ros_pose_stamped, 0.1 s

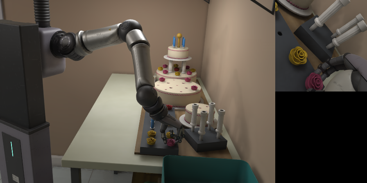R 31 -665 56, 0 0 -100, 66 -76 0, 24, tips 13 22 104, 21 58 105, 5 57 105, -8 34 51. Base. Camera -799 -1044 547, 80 51 -32, 54 -84 3
pose: {position: {x: 0.0308, y: -0.6648, z: 0.0557}, orientation: {x: -0.937, y: -0.350, z: 0.001, w: 0.000}}
gripper: {position: 0.0236}
thumb: {thumb_x: 0.0128, thumb_y: 0.0217, thumb_z: 0.1040}
index: {index_x: 0.0207, index_y: 0.0584, index_z: 0.1048}
middle: {middle_x: 0.0050, middle_y: 0.0574, middle_z: 0.1046}
ring: {ring_x: -0.0081, ring_y: 0.0340, ring_z: 0.0510}
base: {forward: 0.0000, left: 0.0000, turn_left: 0.000}

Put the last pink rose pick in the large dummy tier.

pose: {position: {x: 0.0312, y: -0.6649, z: 0.0647}, orientation: {x: -0.937, y: -0.350, z: 0.001, w: 0.001}}
gripper: {position: 0.0090}
thumb: {thumb_x: 0.0145, thumb_y: 0.0421, thumb_z: 0.0973}
index: {index_x: 0.0191, index_y: 0.0479, index_z: 0.1020}
middle: {middle_x: 0.0048, middle_y: 0.0467, middle_z: 0.1007}
ring: {ring_x: -0.0081, ring_y: 0.0340, ring_z: 0.0501}
base: {forward: 0.0000, left: 0.0001, turn_left: 0.000}
